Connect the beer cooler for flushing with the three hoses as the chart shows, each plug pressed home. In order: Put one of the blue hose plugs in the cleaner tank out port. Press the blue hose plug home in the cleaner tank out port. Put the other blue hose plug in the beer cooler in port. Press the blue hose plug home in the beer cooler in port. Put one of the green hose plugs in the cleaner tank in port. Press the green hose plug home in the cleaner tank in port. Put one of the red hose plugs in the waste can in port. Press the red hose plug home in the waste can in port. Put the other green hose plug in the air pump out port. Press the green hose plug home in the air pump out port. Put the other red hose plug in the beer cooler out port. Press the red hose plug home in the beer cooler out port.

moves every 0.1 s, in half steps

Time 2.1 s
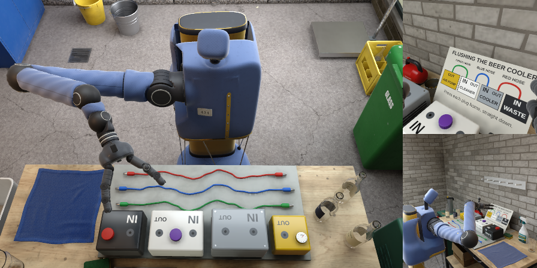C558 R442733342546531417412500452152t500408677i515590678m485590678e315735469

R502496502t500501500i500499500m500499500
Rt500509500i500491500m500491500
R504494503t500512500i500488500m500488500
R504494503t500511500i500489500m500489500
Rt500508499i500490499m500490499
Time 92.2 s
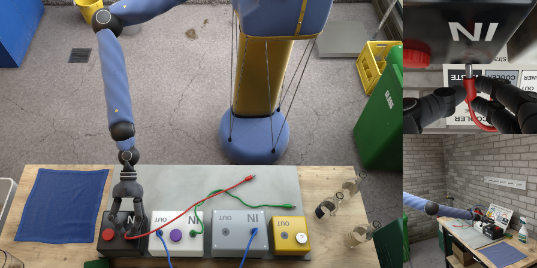C558 R429779325500540408600494497007t500484676i515515679m485512679e407696502

R507506517463502495500
R503506518463502495500
R502506516463502495500
R502506516465502495500
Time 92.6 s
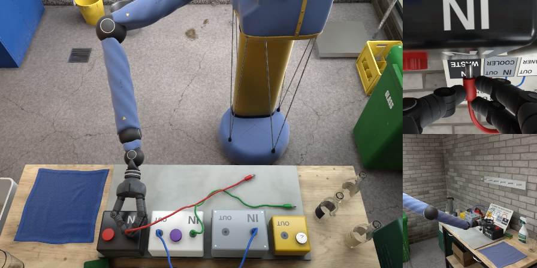C558 R429781328499516401599490498007t500484676i515515679m485512679e408705504

R502506516467502497500
R503508510477500497500
R503508506
R503506504496500501500
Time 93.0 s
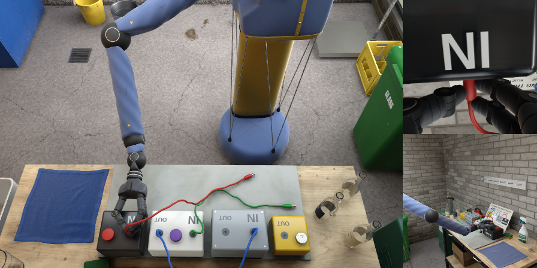C558 R429782329499503400599488499007t500484676i515515679m485512679e411713503

R503508504
R502510502
R502510502e510510486
R502510502t500529485i500474488m500475488e510510486
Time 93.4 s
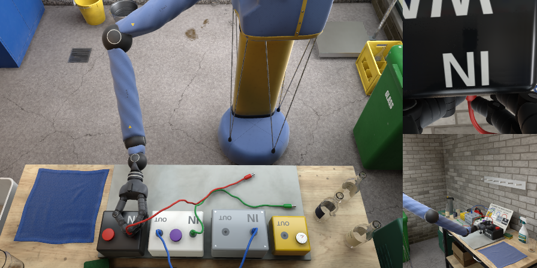C558 R429784329499502400599488499007t500484676i515515679m485513679e412715502

R502512502t500532482i500472486m500473486e509512491
Re507512493
R502510502
hold
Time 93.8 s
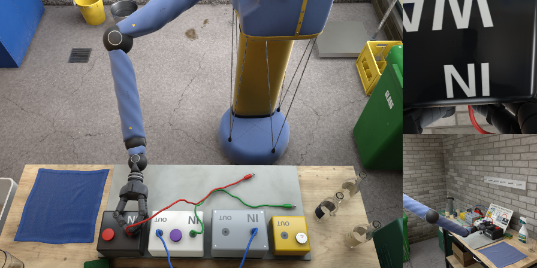C558 R429786329499502400599488499007t500485676i515515679m485513679e412716501

hold
hold
R504498501t500528485i500475488m500476488
R508492501t500515493i500487494m500489494
Rt500499499i500501498m500503498
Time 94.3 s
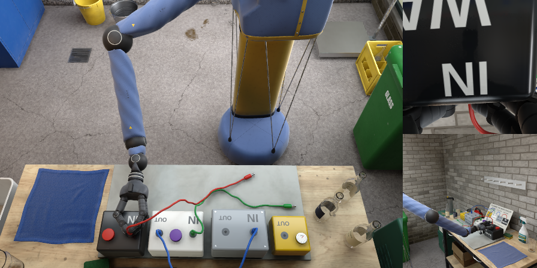C558 R429786329499503400599488499008t500484676i515515678m485513678e412715501

Rt500493501i500507500m500509500
Rt500492501i500507500m500509500
R504492501502500500500t500493501i500507500
R502490502514500502500t500497501i500503500m500503500
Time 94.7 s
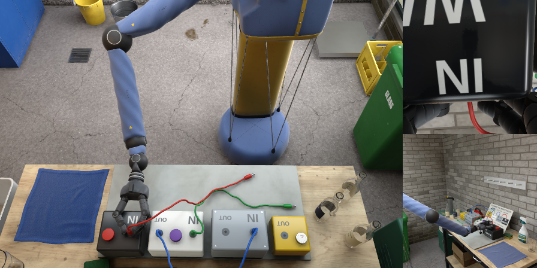C558 R430786329499505400599488498024t500476677i515522678m485522678e412715501

R500488502527500504500t500500501i500501500m500500499
R498486502533498507500t500501500i500499500m500499500
R501488504536496509500
R500486502536496511500
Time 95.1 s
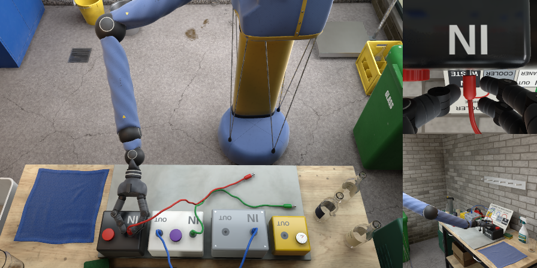C558 R429784329499528404600495498023t500477677i515522678m485522678e407704505

R502486502536496513500e495452491
R502488500536494513500e500452484
R502488500534492513500
R500488500534492513500
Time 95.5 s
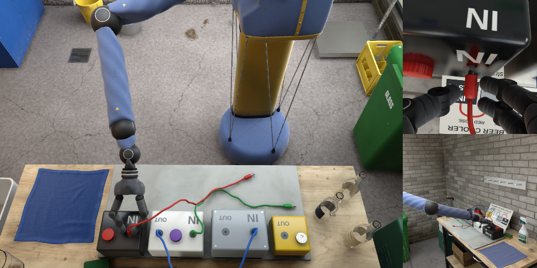C558 R429783329499551414600505502023t500477677i515522678m485522678e406695503

R500486500534492513500
R502486500535490515500
R500488498533488515500
R500488498532486513500
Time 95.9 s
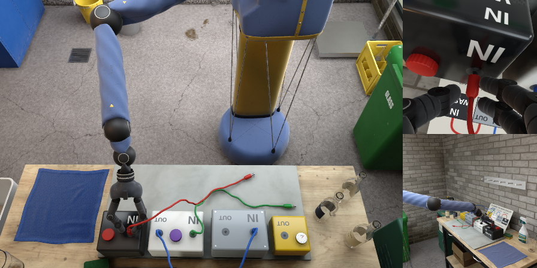C558 R429782329499568426598513511023t500477677i515522678m485522678e409688496

R502490498532486513500
R502490498530484514500
R502490498530484514500
R502490498530482512500
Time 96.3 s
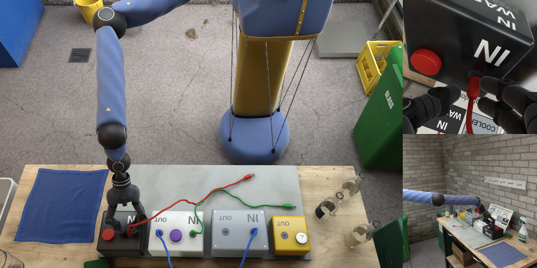C558 R428781329500584445594519529023t500477677i515522678m485521678e416682485

R501490496528482510500
R502492498517490508500
hold
R501496504502500502500
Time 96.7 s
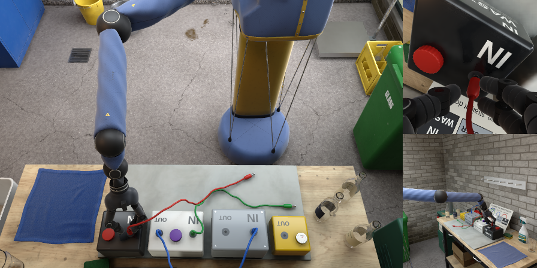C558 R428781329500589454591519537023t500477677i515522678m485521678e422679476

hold
R504496501
hold
hold
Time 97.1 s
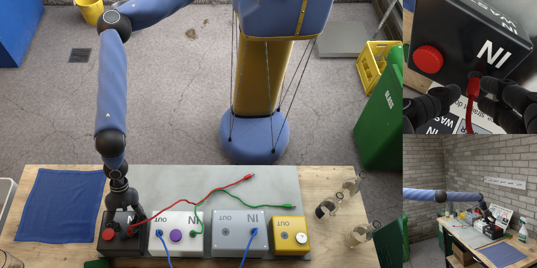C558 R428781329500589455591519537023t500477677i515522678m485521678e422679475

hold
R504496501
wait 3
Rt500505500i500496500m500495500
hold
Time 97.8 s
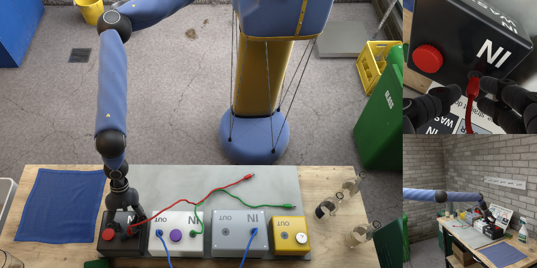C558 R428781329500589455591519537019t500479677i515520678m485520678e422679475

Rt500505500i500496500m500495500
Rt500505500i500495500m500495500
Rt500505500m500495500
Rt500505500i500495500m500495500
